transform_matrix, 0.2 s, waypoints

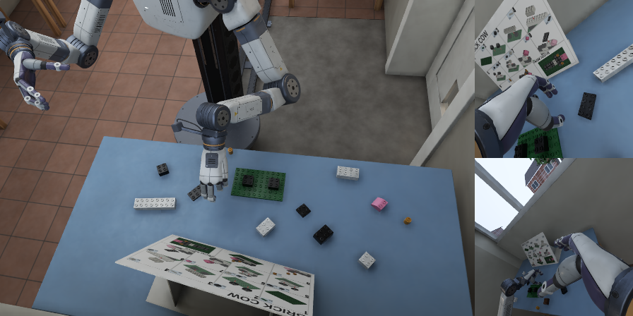R 539 -48 341, -19 96 -20, 98 19 -3, 96, tips 15 -12 123, 21 106 124, 4 106 125, -13 107 122, -28 104 102. L 516 382 69, 7 1 -100, -91 -40 -7, 49, tips 15 -16 124, 24 -80 125, 6 -80 125, -10 -40 65, -21 -39 59. Base. Camera 838 742 1002, -40 -31 -86, -48 87 -9
right matrix: -0.008 0.982 -0.188 0.539 0.197 0.186 0.963 -0.048 0.980 -0.030 -0.195 0.341; gripper: 0.096; thumb: 0.015 -0.012 0.123; index: 0.021 0.106 0.124; middle: 0.004 0.106 0.125; ring: -0.013 0.107 0.122; little: -0.028 0.104 0.102
left matrix: 0.399 -0.915 0.067 0.516 -0.917 -0.399 0.014 0.382 0.014 -0.067 -0.998 0.069; gripper: 0.049; thumb: 0.015 -0.016 0.124; index: 0.024 -0.080 0.125; middle: 0.006 -0.080 0.125; ring: -0.010 -0.040 0.065; little: -0.021 -0.039 0.059
base: 0.000 0.000 0.000

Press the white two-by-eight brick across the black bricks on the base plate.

right matrix: -0.008 0.982 -0.188 0.538 0.197 0.186 0.963 -0.048 0.980 -0.029 -0.195 0.341
left matrix: 0.411 -0.904 0.119 0.549 -0.904 -0.421 -0.071 0.340 0.115 -0.078 -0.990 0.071; gripper: 0.053; thumb: 0.015 -0.012 0.124; index: 0.024 -0.081 0.125; middle: 0.006 -0.081 0.125; ring: -0.010 -0.040 0.066; little: -0.021 -0.039 0.060
